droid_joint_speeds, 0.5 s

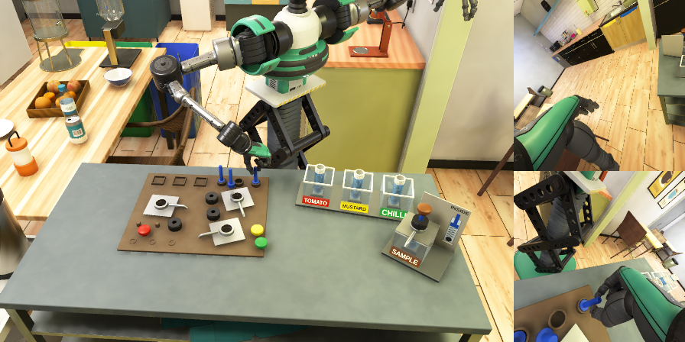R joints 108 118 -123 121 111 -73 -89, 229 -375 79, 1 0 -100, 8 100 0, 5, tips 15 31 124, 16 59 126, 7 43 74, -10 40 66, -22 39 59. L joints 111 86 -62 108 92 -100 22, 381 399 465, 0 0 -100, -100 0 0, 96, tips 15 12 123, 21 -106 124, 4 -106 125, -13 -107 122, -28 -104 102. Torso joints 337. Base. Camera 1083 -1080 985, -59 49 -64, 65 76 -1

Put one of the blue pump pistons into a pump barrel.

[0.00, 0.00, 0.00, 0.00, 0.00, 0.00, 0.00, 0.99, 0.000, 0.018, -0.006, 0.003, -0.021, -0.008, 0.000, 0.000, -0.004, 0.000, 0.000, -0.004, 0.002, 0.001, -0.004, 0.00, 0.00, 0.00, 0.00, 0.00, 0.00, 0.00, 0.00, 0.000, 0.000, 0.000, 0.000, 0.000, 0.000, 0.000, 0.000, 0.000, 0.000, 0.000, 0.000, 0.000, 0.000, 0.000, 0.000, 0.000, 0.000, 0.000]
